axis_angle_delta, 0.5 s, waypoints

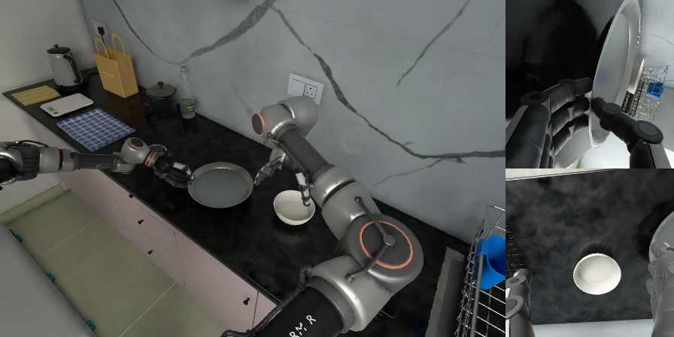R 648 -103 272, 0 0 -100, 0 100 0, 126, tips 0 -75 145, 23 74 147, 0 74 147, -23 74 147. L 657 302 54, 44 -76 -48, 24 -42 88, 0, tips 0 10 144, 23 -5 145, 0 -6 145, -23 -5 145. Camera 137 -342 817, 63 42 -65, 60 -80 6

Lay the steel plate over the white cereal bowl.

right position: 0.0 0.0 0.0
left position: 0.8 -3.1 6.7; rotation: -0.87 -0.48 0.12 3.7; gripper: 0.1; thumb: 0.0 -2.7 -1.7; index: 0.0 1.3 -0.6; middle: 0.0 1.4 -0.6; ring: 0.0 1.2 -0.5
